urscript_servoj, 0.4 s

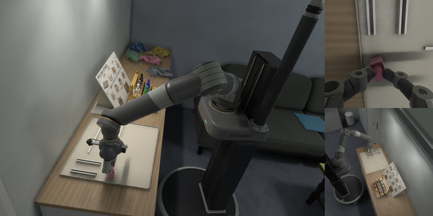R joints -54 59 -46 92 32 61 80, 608 220 855, -1 -5 -100, -27 -96 5, 12, tips 0 -20 176, 30 121 160, 0 16 179, -30 125 156. Torso joints 797. Base. Camera 558 920 1687, -16 -81 -57, -99 10 13
servoj([-0.9458, 1.0377, -0.7954, 1.6025, 0.5540, 1.0563, 1.4012])
rq_move(234)
set_thumb([0.000, -0.020, 0.176])
set_index([0.030, 0.121, 0.160])
set_middle([0.000, 0.016, 0.179])
set_ring([-0.030, 0.125, 0.156])
set_torso([0.797])
set_base([0.000, 0.000, 0.0000])

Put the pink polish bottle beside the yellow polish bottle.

servoj([-0.9548, 1.0095, -0.8101, 1.6121, 0.5287, 1.0768, 1.4011])
rq_move(255)
set_thumb([0.000, -0.007, 0.170])
set_index([0.030, 0.116, 0.164])
set_middle([0.000, -0.005, 0.169])
set_ring([-0.030, 0.117, 0.163])
